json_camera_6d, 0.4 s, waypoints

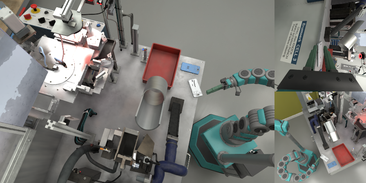R 459 3 1250, -90 40 16, -29 -29 -91, 23. Camera 1215, 0 -30 -95
{"arm": {"position": [0.459, 0.003, 1.250], "rotation": [0.321, 0.868, -0.379, -0.287, -0.292, -0.912], "gripper": 0.023}}

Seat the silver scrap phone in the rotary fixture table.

{"arm": {"position": [0.454, 0.012, 1.263], "rotation": [0.291, 0.907, -0.304, -0.042, -0.305, -0.951], "gripper": 0.023}}
